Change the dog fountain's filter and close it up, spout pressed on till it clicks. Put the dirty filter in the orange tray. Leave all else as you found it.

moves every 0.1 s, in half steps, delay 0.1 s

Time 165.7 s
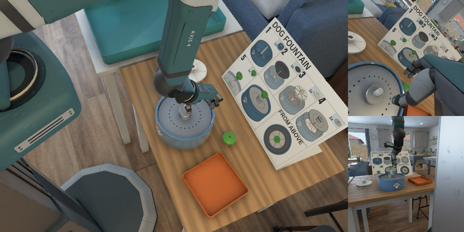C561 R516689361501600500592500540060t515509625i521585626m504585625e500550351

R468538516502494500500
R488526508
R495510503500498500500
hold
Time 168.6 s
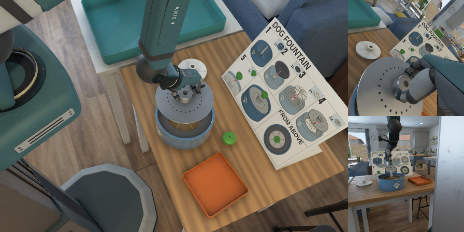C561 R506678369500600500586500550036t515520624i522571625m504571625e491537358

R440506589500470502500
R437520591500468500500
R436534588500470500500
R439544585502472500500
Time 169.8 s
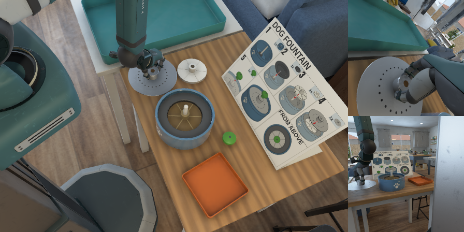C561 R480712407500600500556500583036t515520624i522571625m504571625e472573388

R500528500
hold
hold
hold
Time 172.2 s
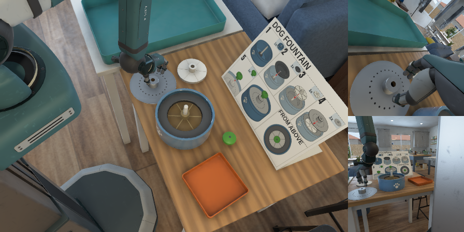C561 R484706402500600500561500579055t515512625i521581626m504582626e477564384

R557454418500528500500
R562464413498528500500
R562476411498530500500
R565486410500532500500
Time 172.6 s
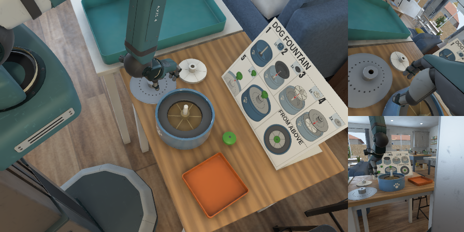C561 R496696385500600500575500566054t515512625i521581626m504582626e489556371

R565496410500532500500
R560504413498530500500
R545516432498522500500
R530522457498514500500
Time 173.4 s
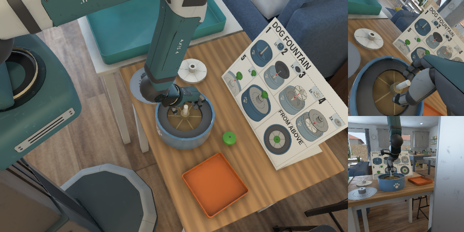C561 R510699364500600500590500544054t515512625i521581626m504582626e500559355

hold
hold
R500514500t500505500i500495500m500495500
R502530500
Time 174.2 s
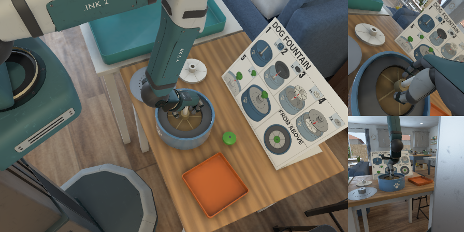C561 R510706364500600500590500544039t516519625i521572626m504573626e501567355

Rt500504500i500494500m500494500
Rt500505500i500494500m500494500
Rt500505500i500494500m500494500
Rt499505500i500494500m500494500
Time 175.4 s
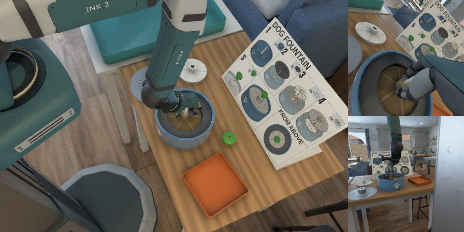C561 R510706364500600500590500544022t516526624i521564625m504564625e501567355

R500446500m500495498
R500432500
R500422500i500490497
R500420498t501514497i500489497m500494498
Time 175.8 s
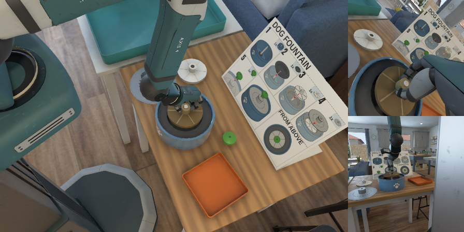C561 R510693364500600500590500544022t516526624i521563625m504564625e499553354

R501422496500502500500t501516495i500488496
R504428491500504500500t501517495i499488496m500493497
R516450465500512500500m501494498
R528476437500520500500
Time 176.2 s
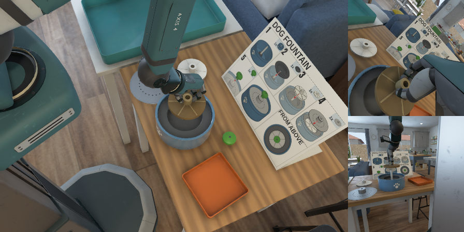C561 R511679361500600500591500541022t515526624i521563625m504563625e496539350

R539502416500526500500
R543520405500530500500
R544534401500530500500
R544540403500530500500
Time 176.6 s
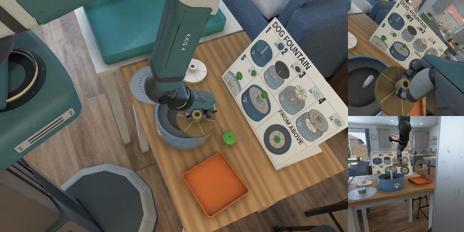C561 R519682343500600500598500521022t515526624i521563625m504564625e502542335

R542546403498528500500
R541552405498526500500
R538558408498524500500
R538562412500524500500
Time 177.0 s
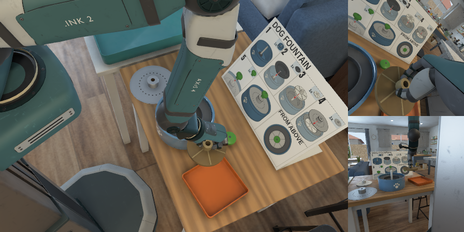C561 R528693324500600500600500502022t515526624i521563625m504564625e507552320

R534566417500522500500
R530570429498518500500t503517495
R519562451498510498500
R510548472498506498500
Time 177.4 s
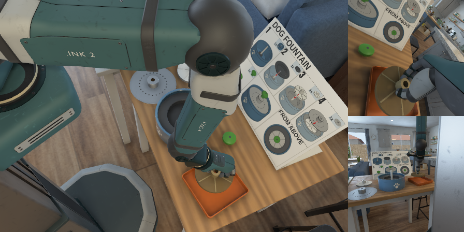C561 R534707310500600500599500490022t516526624i521563625m504563625e509566309

R503526486
hold
R500500498500500500500
R500500500
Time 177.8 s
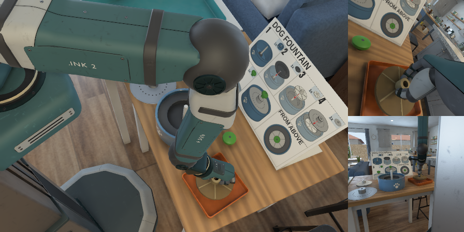C561 R534710308500600500599500488022t516526624i521563625m504563625e509569308

R500502500
R500516500
R500530500
R500536500
R500532500
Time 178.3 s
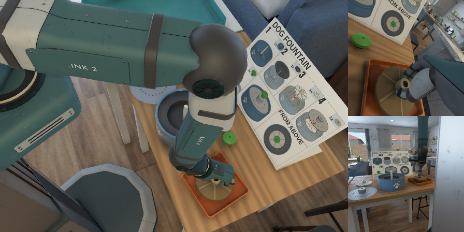C561 R534714308500600500599500488022t516526624i521563625m504563625e509574308

R498522500
R498512500
R500504500
hold
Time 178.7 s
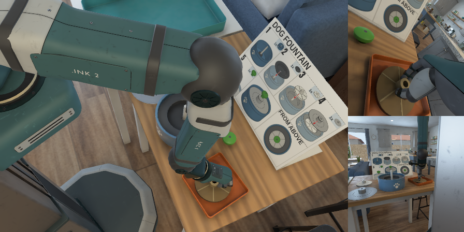C561 R534719308500600500599500488022t516526624i521563625m504563625e509578308

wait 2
R500502500t501513497i499491497m500495498
Rt500505499i500497499m500498499
R500500500t500499500i500501500m500501500
R500494500t500497500i500503500m500504500
R500474502t500495500i500505500m500505500
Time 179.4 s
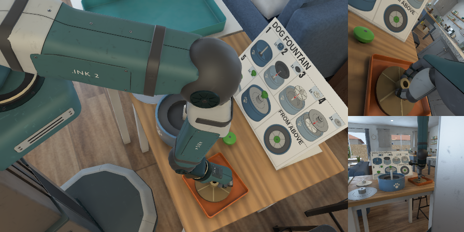C561 R534718308500600500599500488025t516524624i521564625m504564625e509577308

R498450510500498500500t500489500i500514500m500514500
R495430532500492500500t499493500i500512500m500511500
R492422558500484500500t499497500i500507500
R488430583500478500500
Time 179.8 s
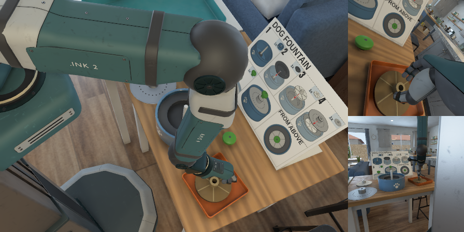C561 R534707313500600500600500492046t516516624i521577625m504577625e509564312

R487446599500474502500
R484460609500472502500
R483472615500470500500
R484482619502470500500
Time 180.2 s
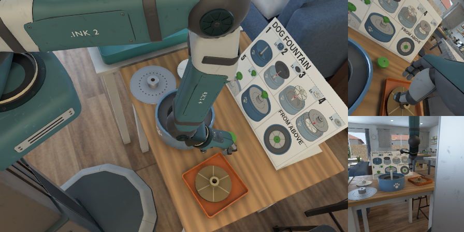C561 R531696332500600499599500511046t515516624i521577625m504578625e507555329

R484488621502470500500
R484494621502470500500
R482498621500470500500
R482502621500470500500
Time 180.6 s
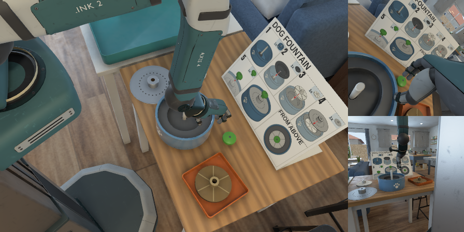C561 R528694357500600500595500533046t515516624i521577625m504578625e503553346

R482504621500472500500
R480510620502474500500
R480512620502474500500
R480516619500476500500
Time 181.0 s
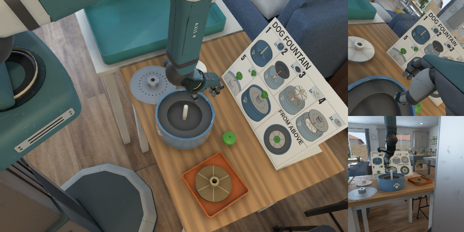C561 R525696381500600500586500551046t515516624i521577625m504578625e496555362

R481520617500476500500
R481526617502478500500
R482530613502480500500
R483536609502482500500
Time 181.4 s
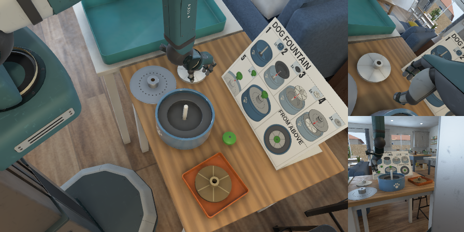C561 R522700405500600500576500565046t515516624i521577625m504578625e488562373

R484542601500482500500
R486544573500488500500
R491538543502494498500
R496524518502498498500
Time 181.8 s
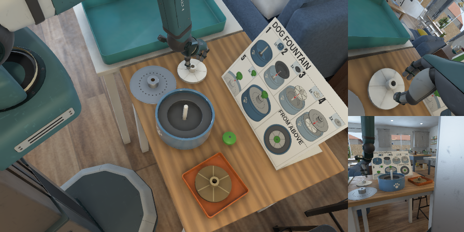C561 R519709422499600499569501572046t515516624i521577625m504578625e483574379

R499508506
hold
hold
R500514500t500505500i500495500m500495500
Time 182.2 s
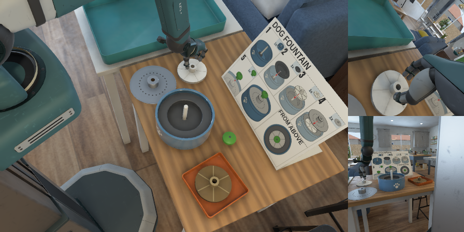C561 R519711424500600500568500573046t515516624i521577625m504578625e483575380

R500528500
R500536500t500505500i500495500m500495500
R500532500t500504500i500495500m500495500
R500524498t500504500i500495500m500495500
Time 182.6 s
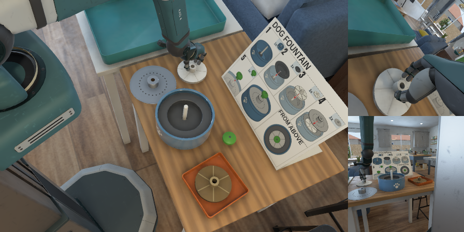C561 R519717424500600500568500573034t515522624i521571625m504571625e482582379

R500514498t500504500i500495500m500495500
R500506500t500504500i500495500m500495500
R500502500t500504500i500495500m500495500
Rt500499500i500494500m500495500
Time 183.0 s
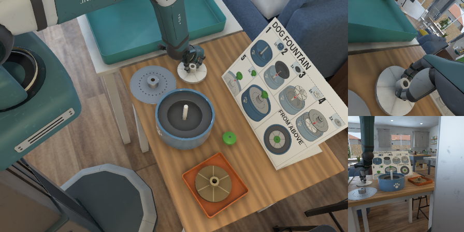C561 R519719424500600500568500573025t515525625i521565626m504566626e482584379

Rt500503499i500497499m500499499
Rt501511498i499494498m500498499
Rt501520495i499492497m500497498
Rt501517495
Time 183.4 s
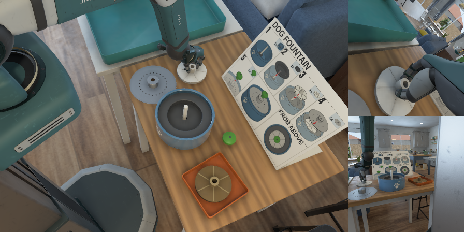C561 R519719424500600500568500573023t515526624i521564625m504565625e482584379

R500498500t501512497i500493498
R500486500
R500470498
R500448492
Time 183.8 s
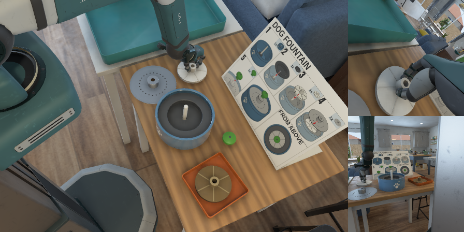C561 R519717424500600500568500573022t515527624i521564625m504565625e482581379

R496432479500502500500
R494422460500506500500t501513497i499491497
R492420441500508502500t502515496i499490497m500495498
R491424428500510502500t502517495i499489496m500494498
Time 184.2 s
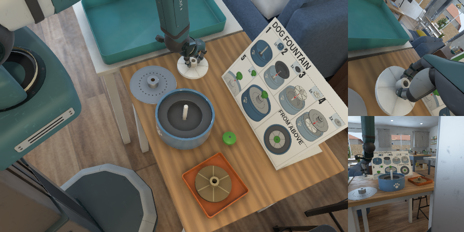C561 R518701416500600500571500570022t515527624i521564625m504565625e484563378

R489432420500510500500
R488442414498512500500
R489448410498512502500
R490454404498516502500
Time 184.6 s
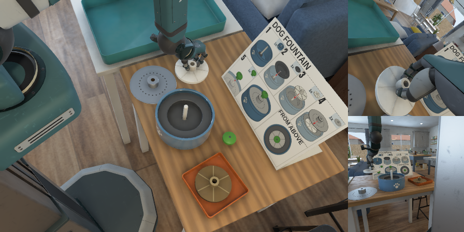C561 R515688399500600500576500564022t515527624i521564625m504564625e487548370

R489460401500516500500
R487468399500518500500
R488476397498520502500
R489490399498520502500
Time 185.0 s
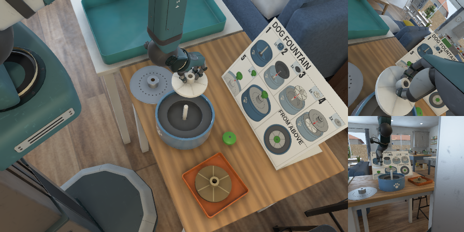C561 R512681379500600500584500554022t515527624i521564625m504564625e491540361

R490504406500520500500
R492520433500514500500
R496528460498508500500
R501520484
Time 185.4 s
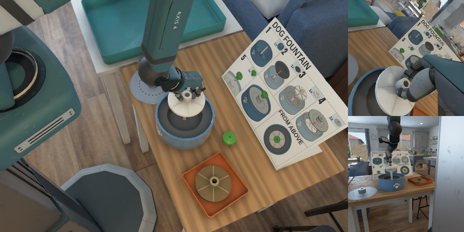C561 R510684365500600500589500545022t515527624i521564625m504564625e497544354

R501508494
hold
hold
R500506500
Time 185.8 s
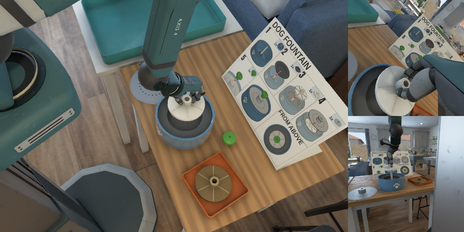C561 R510685364500600500589500545022t515527624i521564625m504564625e497545353

R500514500
R500520500
R500526500
R500538500
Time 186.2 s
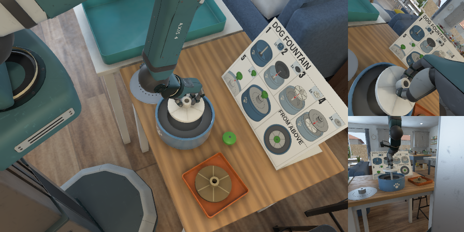C561 R510689364500600500589500545022t515527624i521564625m504564625e498549354

R500550500
R500556500
R500556500
R500548500
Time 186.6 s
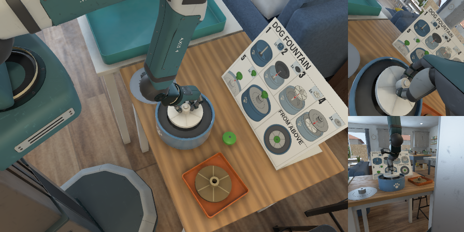C561 R510700364500600500589500545022t515527624i521564625m504564625e500561355

R500540500
R500528500
R500520500
hold
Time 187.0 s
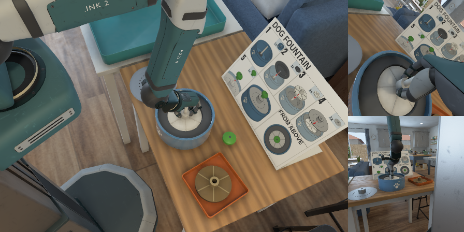C561 R510707364500600500589500545022t515527624i521564625m504564625e501568355

hold
R500500500
hold
Rt501513497i500492498m501496499
R500502500t500504499i500497499m500499499
Rt500499500i500501500m500501500
R500500500t500497500i500503500m500503500
R500494500t500495500i500505500m500505500
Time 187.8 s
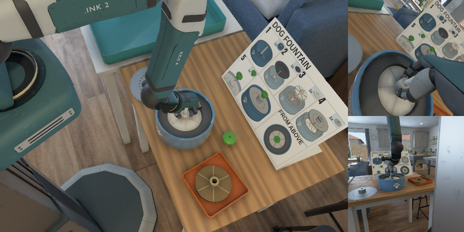C561 R510708364500600500589500545026t515525624i521566625m504566625e501568355

R500474500t500483500i500518500m500518500
R497452503i500518500m500517500
R488440520500494500500t500490500i500512500
R473442539500486500500
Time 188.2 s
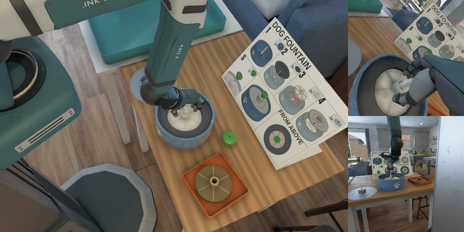C561 R509699365500600500589500546059t515510624i522584625m504584625e499560356

R453462566500476500500
R439486585500470500500
R432506596500468502500
R432518598500468502500
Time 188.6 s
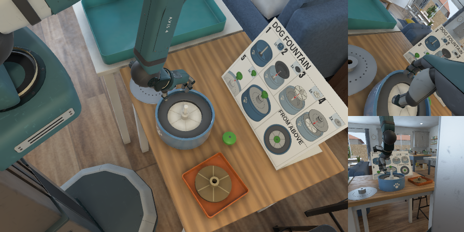C561 R498695381500600500578500563060t515509624i522584625m504585625e490555370

R432530596500468500500
R435538592502468500500
R438550587502472500500
R445560576502476500500
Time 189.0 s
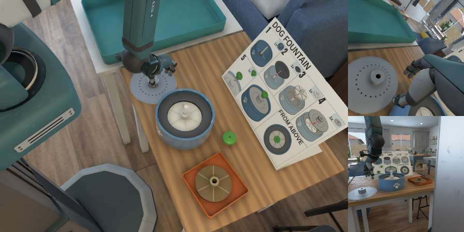C561 R486703400500600499562500578060t515509624i522584625m504585625e478562384

R460558553500484500500
R478548528500492500500
R489528512
hold
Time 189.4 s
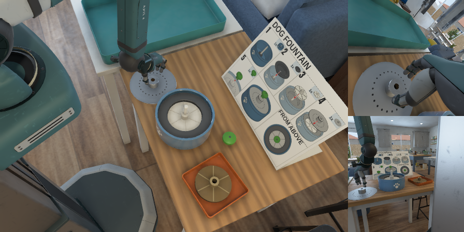C561 R480713407500600499556500583060t515509624i522584625m504585625e472572388

hold
R500500500500500500500
R500502500t500506500i500495500m500495500
R500514500
R500528500t500506500i500495500m500495500
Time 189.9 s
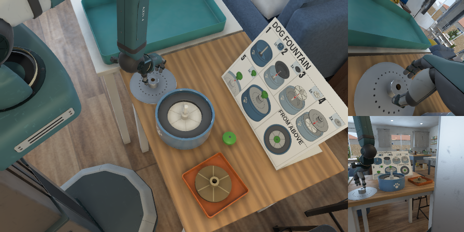C561 R480713407500600500556500583055t515512624i521582625m504582625e472573388

R500534500t500504500i500495500m500495500
R500532500t500504500i500495500m500495500
R500524500t500504500i500495500m500495500
R500514500t500504500i500495500m500495500
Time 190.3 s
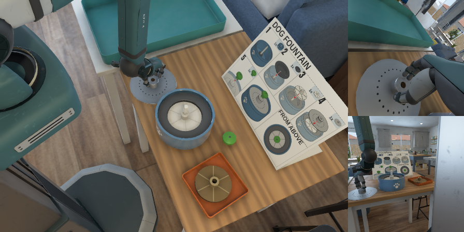C561 R480720407500600500556500583043t515518624i521575625m504576625e472580388

R500506498t500499500i500495500m500495500
Rt500499500i500499500m501500500
Rt500509499i499495499m500499500
R500502500t501520497i499490498m500496499
Rt502525494i499486496m500493498
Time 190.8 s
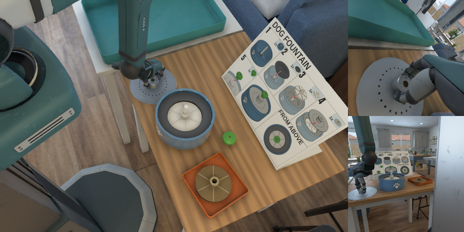C561 R480721407500600500556500583038t515519624i521572625m504573625e472580388

Rt501516497i500490498m500495499
Rt501517496i500489497m500495498
R500498500
R500484500t502520495i499487497m501494498
R500466500
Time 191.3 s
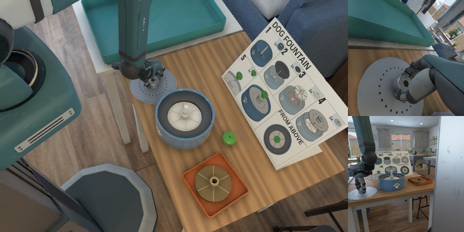C561 R480720407500600500556500583036t515521624i522572625m504573625e472579388

R500440500
R500416498
R506398491500502500500t502522494i499485496m500493498
R514394481500506500500
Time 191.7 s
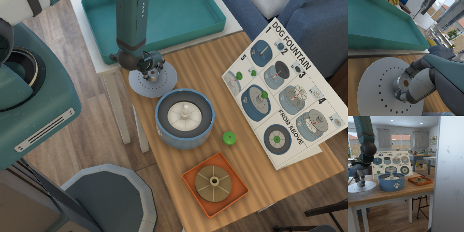C561 R481704407500600500556500583036t515521624i521572625m504573625e472564388

R526400463500512500500
R538412447500518500500
R547424433500522500500
R553434424500524500500
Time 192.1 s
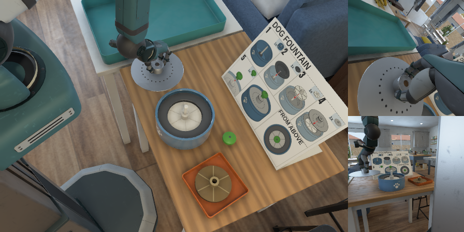C561 R487685397500600501565499576036t515521624i521572625m504573625e477545379

R559446419498528502500
R564458414498530502500
R565474408498532500500
R567492406500532500500
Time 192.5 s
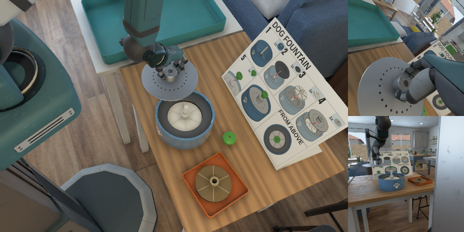C561 R499676379500600500580500560036t515521624i521572625m504573625e486535364

R562520413500530500500
R553544428498524500500
R535554452498516500500
R518550475
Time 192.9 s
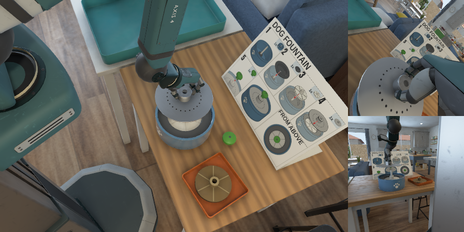C561 R509683365499600500589501545036t515521624i521572625m504573625e496542354

R506530489500502498500
R501510496
hold
R500500498500500500500
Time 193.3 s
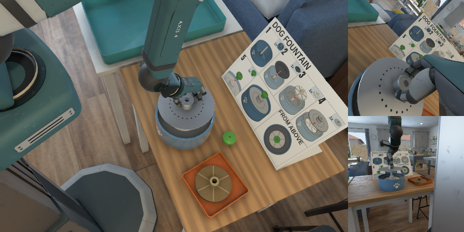C561 R510687364500600500590500544036t515521624i521572625m504573625e498547354

hold
hold
R500512500
R498526500
R498536500
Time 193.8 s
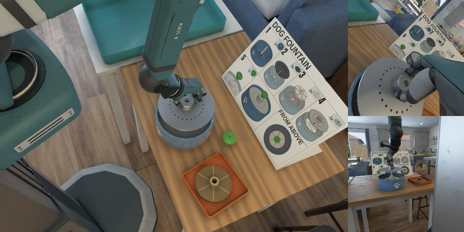C561 R510690364500600500590500544036t515521624i521572625m504573625e498550354

R500538500
R500536500
R500532500
R500532500
